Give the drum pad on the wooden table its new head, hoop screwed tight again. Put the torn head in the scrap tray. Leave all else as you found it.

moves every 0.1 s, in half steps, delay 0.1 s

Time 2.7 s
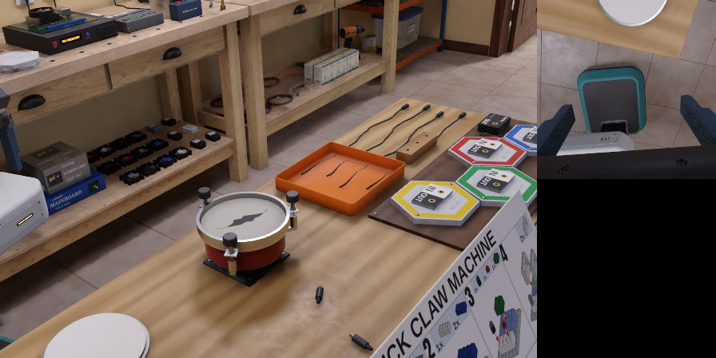C528 R387601444500600500460500408110e323514506

hold
B500500503
B500500511
B500500523
B500500538
R501500502 B500500553
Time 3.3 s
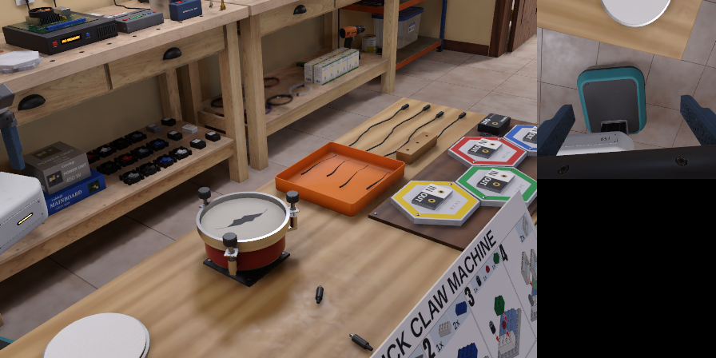C528 R389601447500600500463500407110e323514506

B500500566
R501500502 B500500579
B501501590
R502500501 B500501600
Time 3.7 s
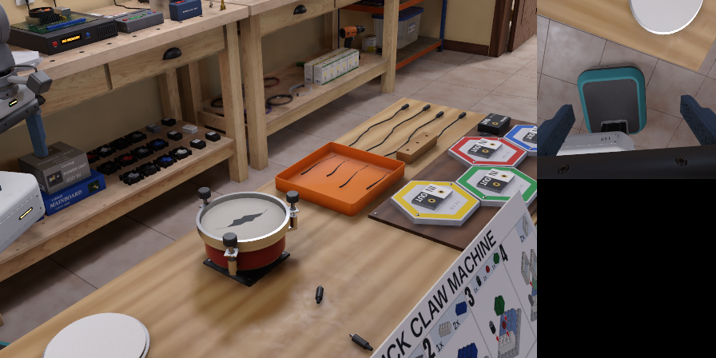C528 R398601460500600500477500403110e324514508

B501502607
R501500502500498500500 B500502613
B501502616
B501503618
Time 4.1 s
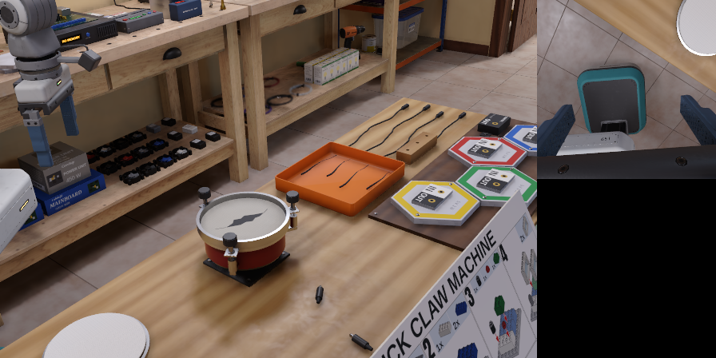C528 R408601482500600500500500400110e325514512

B501504615
B500504612
B501506605
B500505598
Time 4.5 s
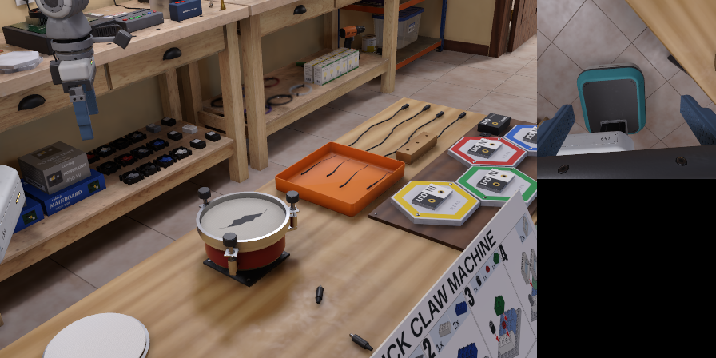C528 R414601505500600500523500403110e326514516

B499506590
B500507577
B500507565
B499507552
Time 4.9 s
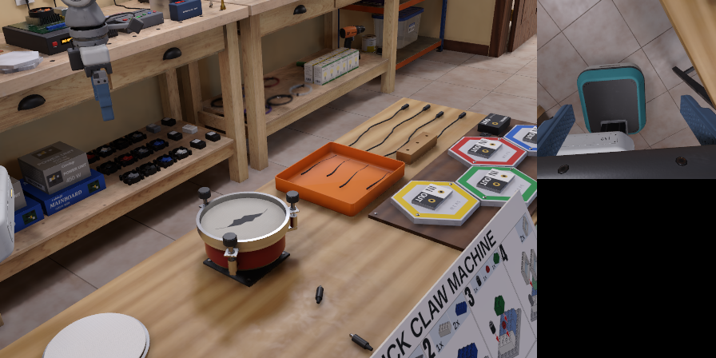C528 R414601523500600500539500408110e326514519

R499500498500502500500 B498508536
R501500498 B498508522
B502508513
R501500498 B507508508
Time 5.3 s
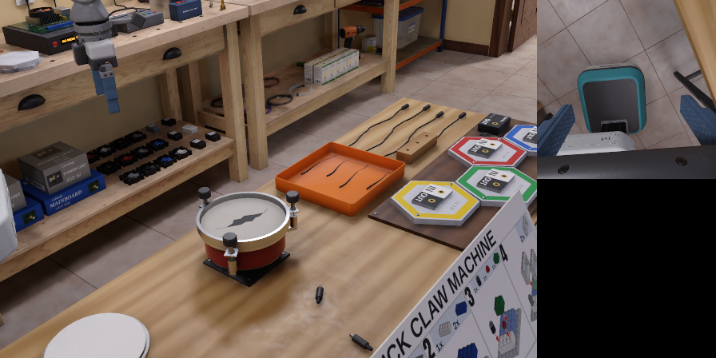C528 R414601529500600500543500410110e326514521

B514508502
B520508496
B527507489
B531506484
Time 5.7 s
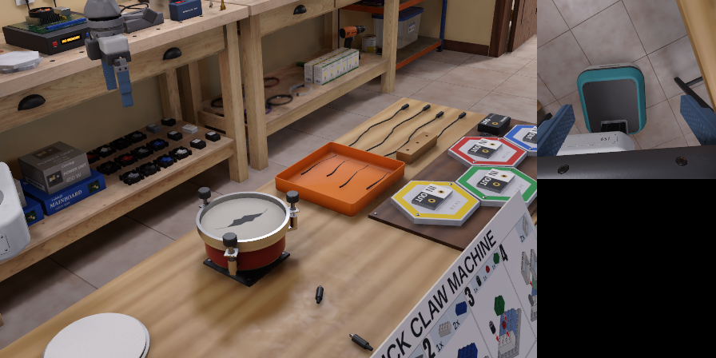C528 R421601537500600500546500411110e334514526

B536505483
B541505483
B545504482
B549503482
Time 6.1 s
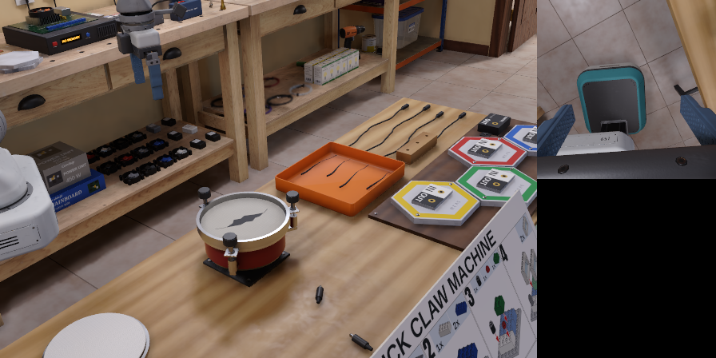C528 R436601546500600500547500412110e349514534

B552502482
B554502482
B556501482
B557500482
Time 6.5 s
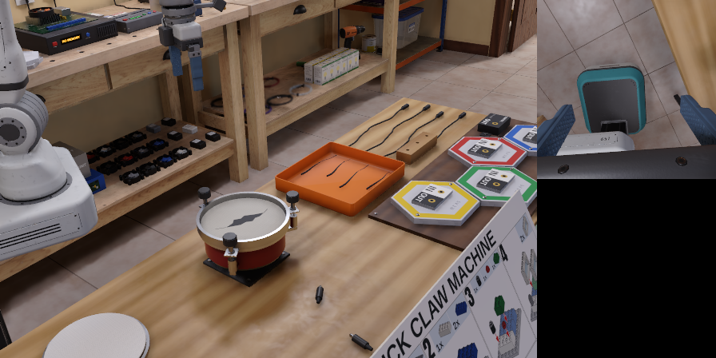C528 R456601556500600500547500412110e369514544

B557499482
B557499482
B556498483
B554497484
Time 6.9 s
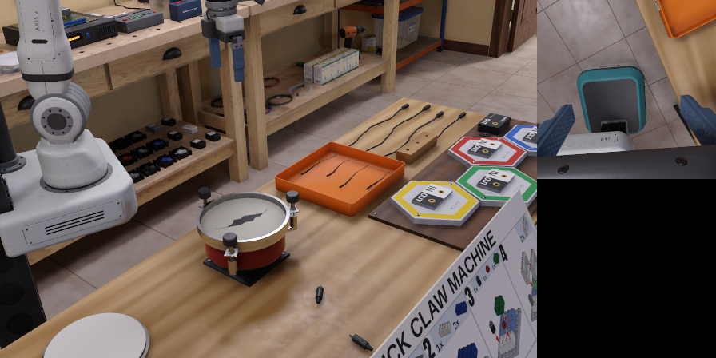C528 R477601567500600500546500411110e390514555

B551497485
B548496488
B544496490
B539496493
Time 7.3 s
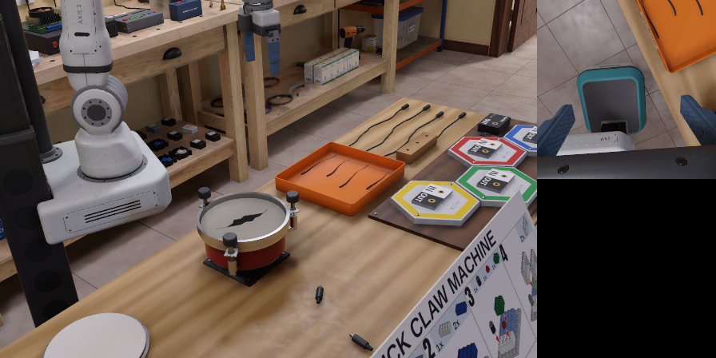C528 R495601574500600500544500410110e407514564

B534495497
B528495499
B522495503
B516495506
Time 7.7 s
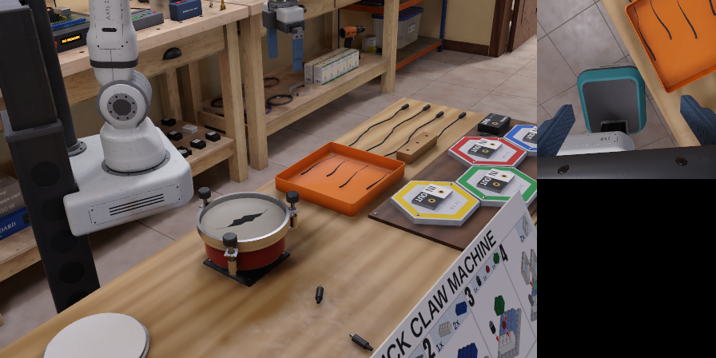C528 R507601578500600500543500410110e418514570

B510495507
B504495506
B501495500
B500495488
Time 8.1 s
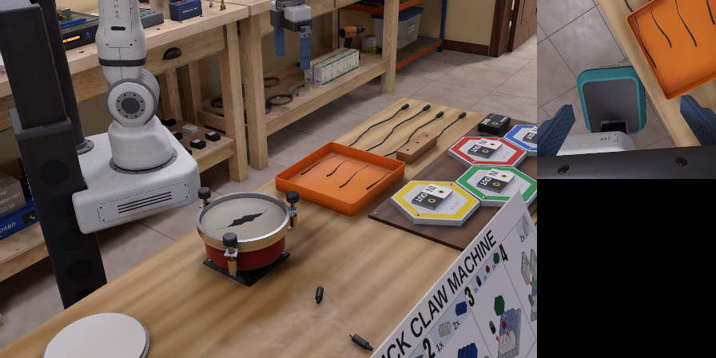C528 R508601579500600500543500410110e420514571

B500495472
B500495453
R501500498 B501495437
R501500496 B501495423
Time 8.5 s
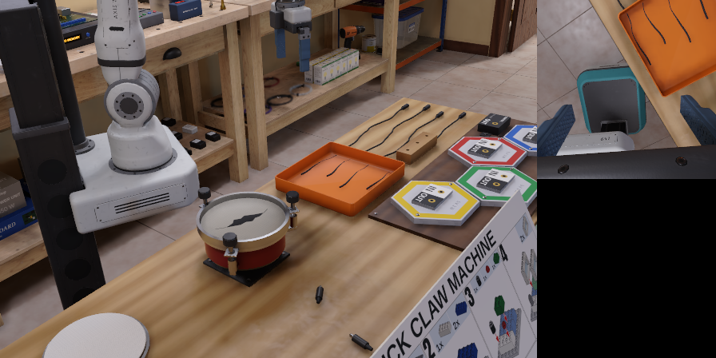C528 R509601572500600500537500407110e421514569

B501495412
B501495402
B502494395
B502494388
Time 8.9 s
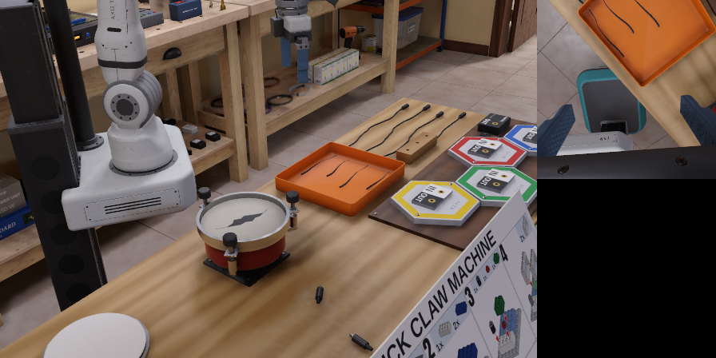C528 R509601552500600500519500402110e422514566

R501500498500502500500 B501494383
R498500501 B501494380
B502492383
B501494390
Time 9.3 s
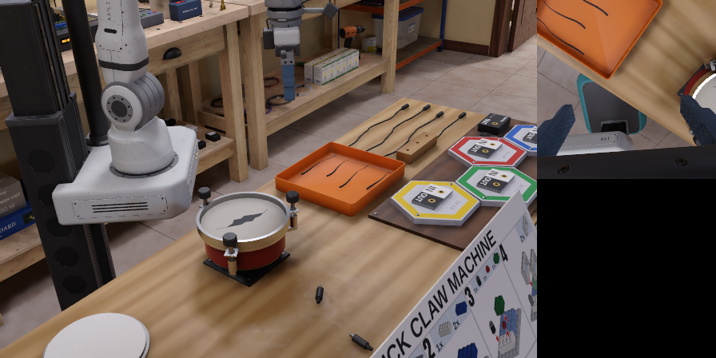C528 R504601526500600500494500400110e422514562

B499494395
B501490406
B499492415
B498492424
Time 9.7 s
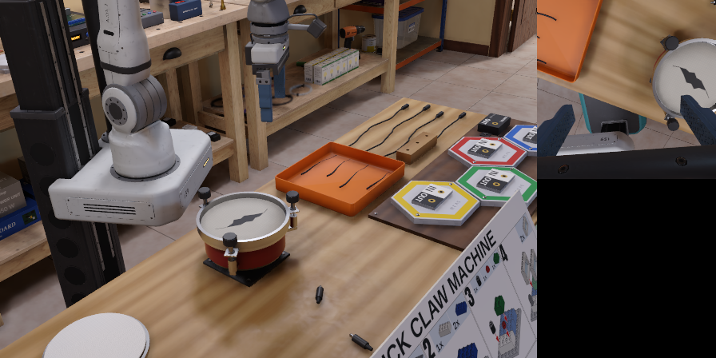C528 R494601507500600500473500404110e422514558

B499489439
R505504495 B498490451
R500498506500498500500 B497490463
B497488477
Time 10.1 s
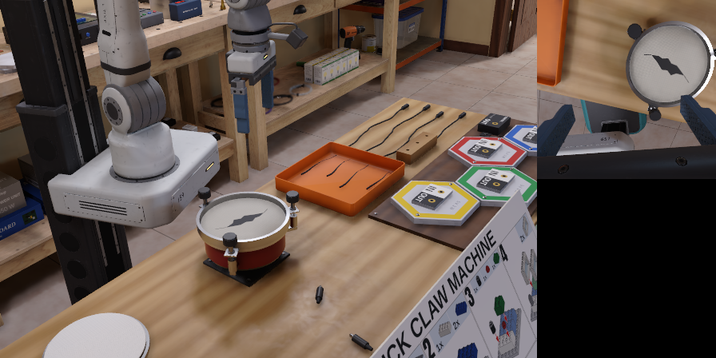C528 R488601498500600500463500407110e422514556

hold
R501500504
R501498504
hold
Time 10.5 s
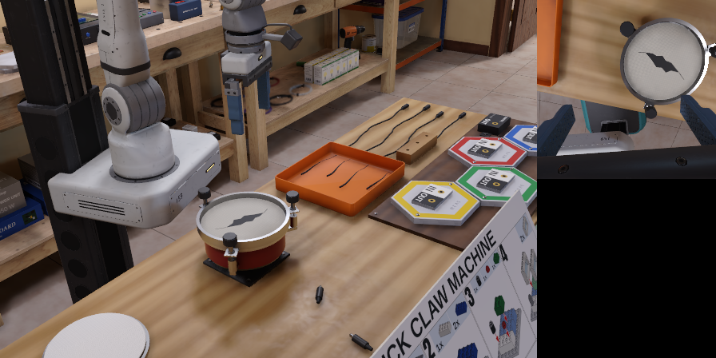C528 R487601496500600500462500408110e422514556

hold
hold
hold
R489504499495504491500 B500500500
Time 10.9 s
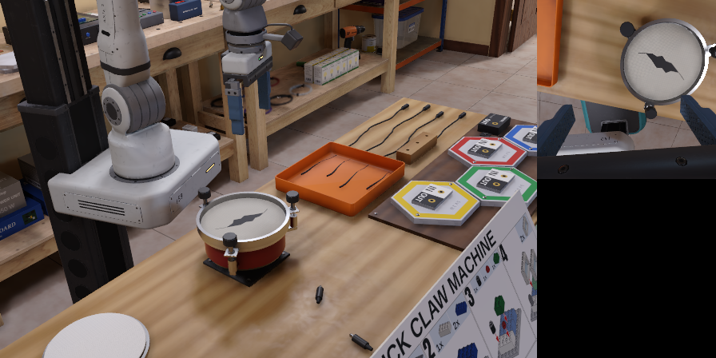C528 R487601496500600500462500408110e422514556

R477510498490506480500
R468512496487508475500
R466510499487508475500
R468510498487510475500
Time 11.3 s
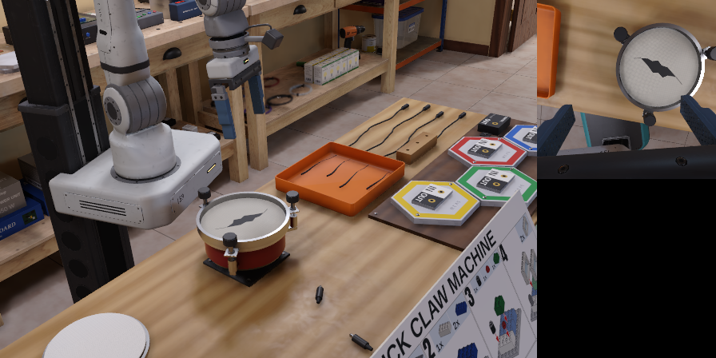C528 R482603495516598492457499410110e414514564

R474512497490508478500
R481506497494506485500
hold
hold
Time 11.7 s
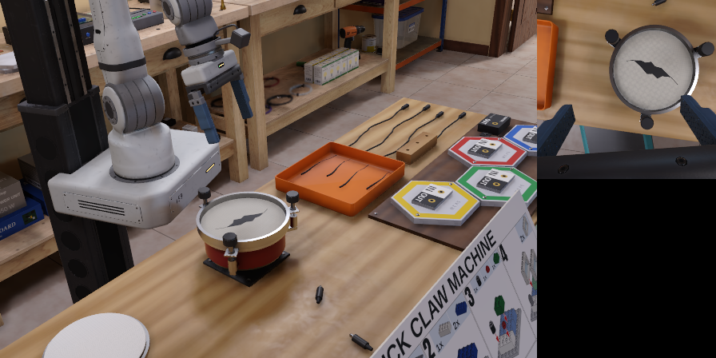C528 R478605495526596486453500412110e409515571

hold
R499498504499476496500
R498498509500454492500
R497496511501442489500
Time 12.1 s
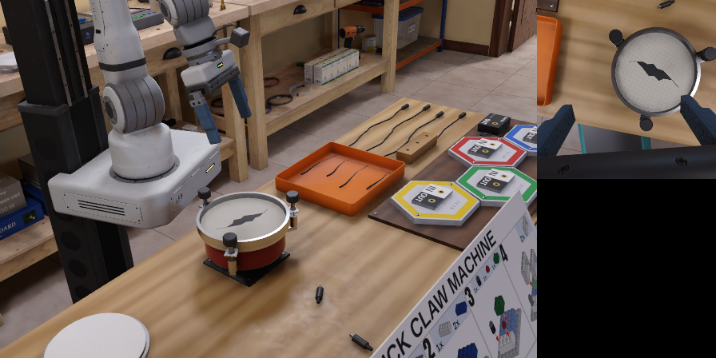C528 R478605496530595490467501406110e409515572

R495496512502442491500
R495496512499442490500
R495498512499442490500
R495498514501442489500
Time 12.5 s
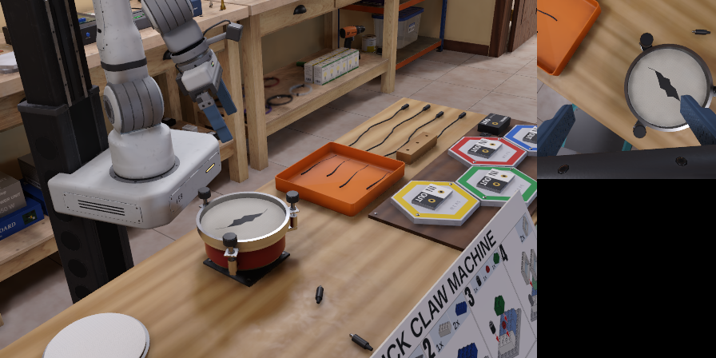C528 R476604498538592505508502400110e412514571

R495496512502442491500
R493496512500442492500
R493496512500446492500
R494498508500466494500
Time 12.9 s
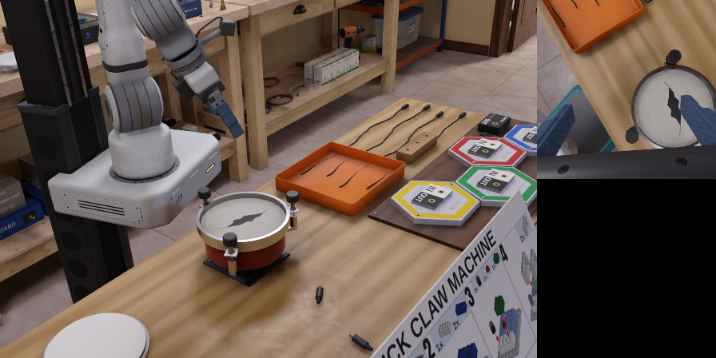C528 R475603501539590521547500412110e415514566

hold
hold
R500500500500500500500
hold
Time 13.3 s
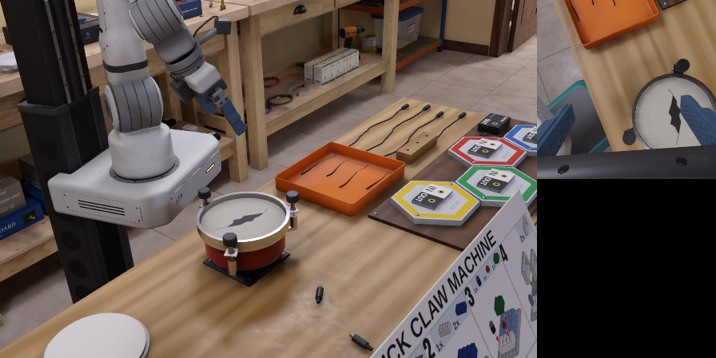C528 R475603501539589523552500414110e416514565

hold
R495504495497516503460
R489510491494530508460
R485510490492538510460
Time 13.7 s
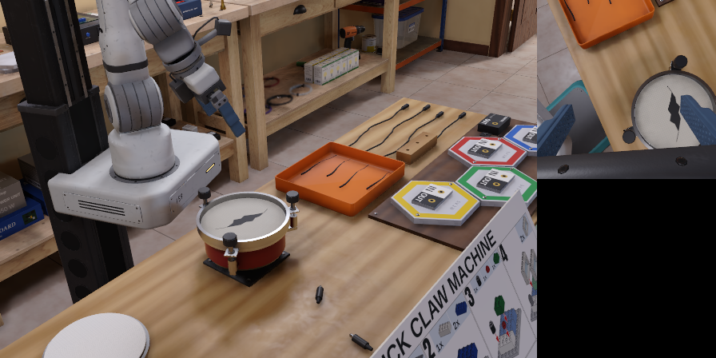C528 R474604500539591518543499410105e415514567

R485512490492540510460
R484512488494540510460
R485512490495538512460
R485512490497538511462
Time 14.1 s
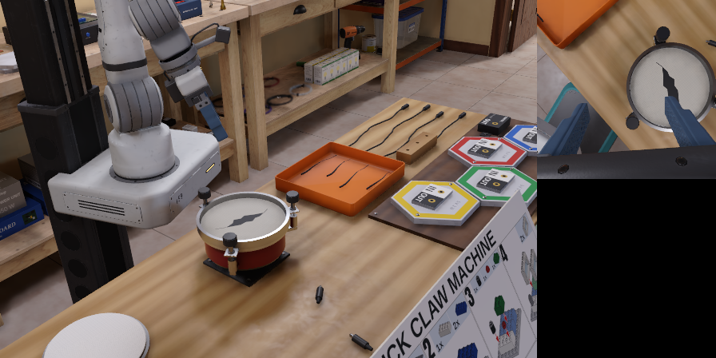C528 R471607498534594504516498401069e412515572

R485512492497538513500
R485512492499538513500
R487514491499538513500
R488514493501540512500
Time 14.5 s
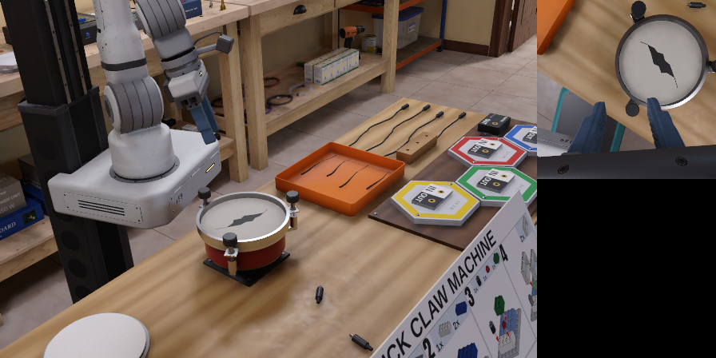C528 R468609496526596494489497401040e410515573

R488514495501540512500
R489516497503538512500
R489518497505538511500
R491518496505538511500
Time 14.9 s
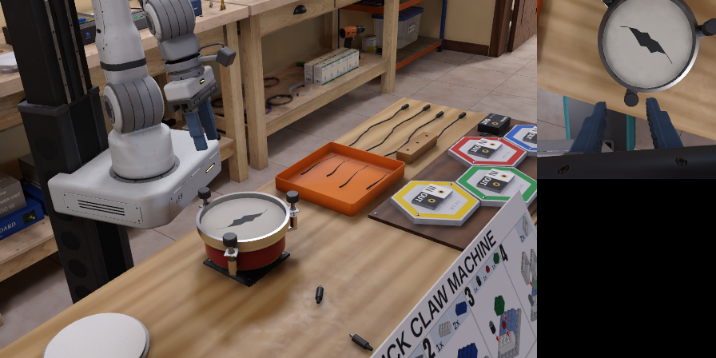C528 R465613495516598491462497407040e411515571

R491518496505540511500
R491518498507540511500
R492518500508538508500
R492518500510538508500
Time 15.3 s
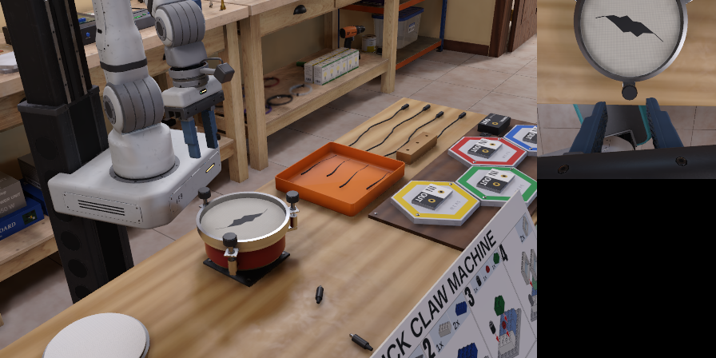C528 R464616495506600493438498421040e413514567

R492516500510538508500
R494516500510540506500
R494516502510536506500
R496512501507524502500
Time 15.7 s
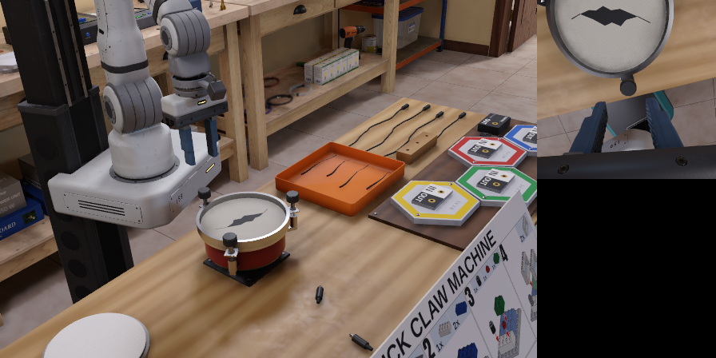C528 R462620495500600499419500441040e417514562

hold
hold
hold
R500524500
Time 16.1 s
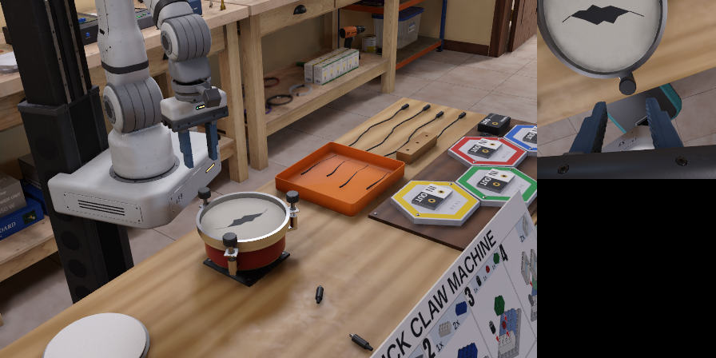C528 R462621495500600500417500444040e417514561

R498548501
R498566499
R498566499
R500558500
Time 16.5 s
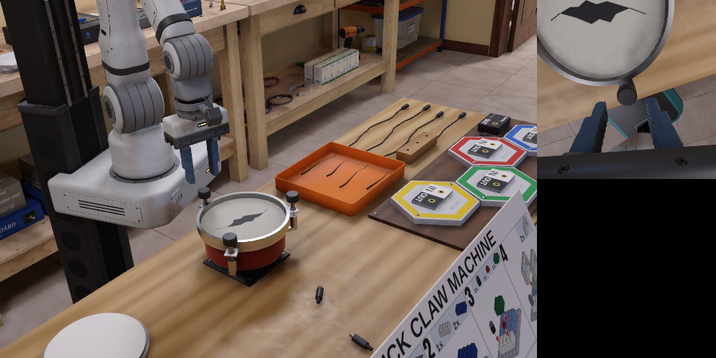C528 R462632495500600500417500444040e422514554

R500544500
R500522500
hold
hold
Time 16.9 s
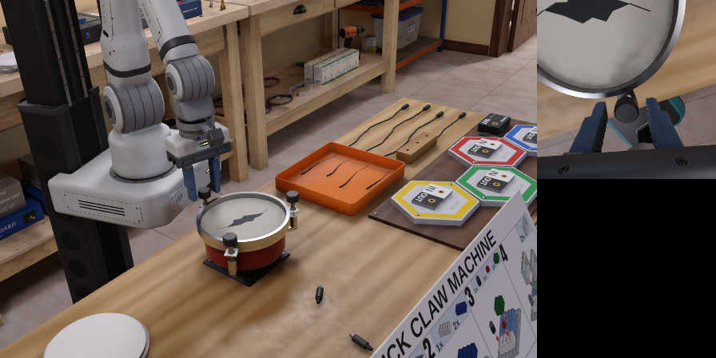C528 R462638495500600500417500444040e425514550

R500500500499500502460
hold
R500500500500500500500
hold
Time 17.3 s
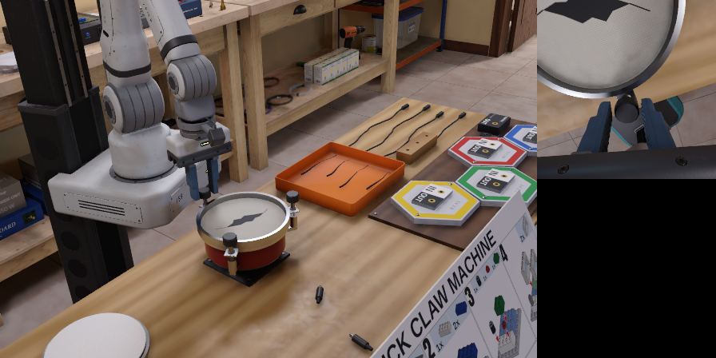C528 R462638495500600500417499444024e425514550

hold
hold
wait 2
R500500500500458500500
R500500500500418500500
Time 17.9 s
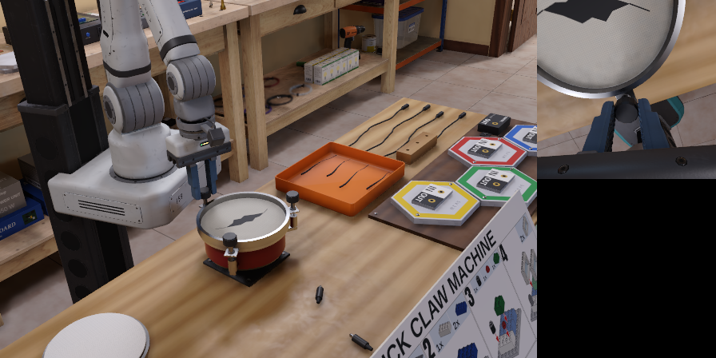C528 R462638495500600500423500437024e425514550

R500500500500398500500
R501500502500396500500
R501500502502396499500
R501498502502396501500
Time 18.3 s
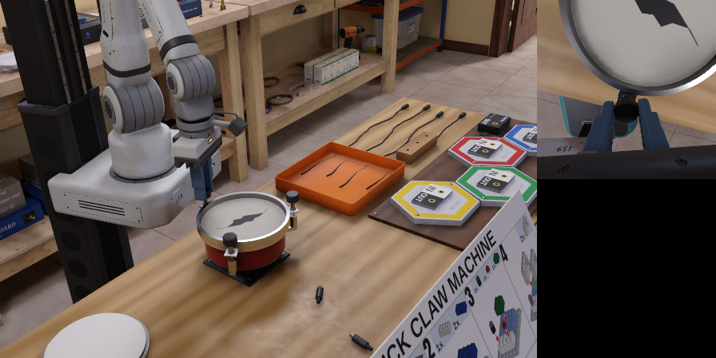C528 R462638495500600500484500401024e425514550

R501498502501398502500
R501498502502398499500
R501498502502396499500
R501498502502396499500
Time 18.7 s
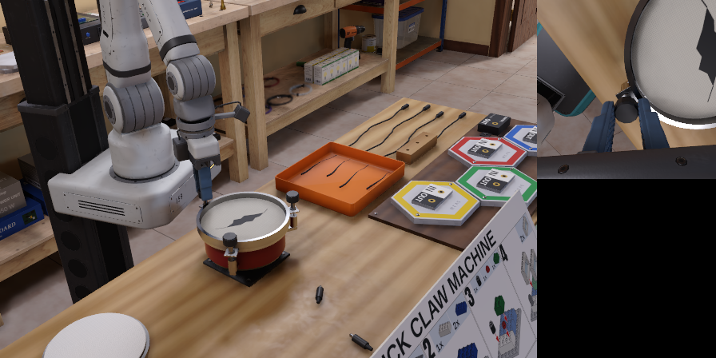C528 R462638495500600500554500416024e425514550

R501498502500396500500
R501498502500398500500
R501498502502396501500
R501498502502396501500
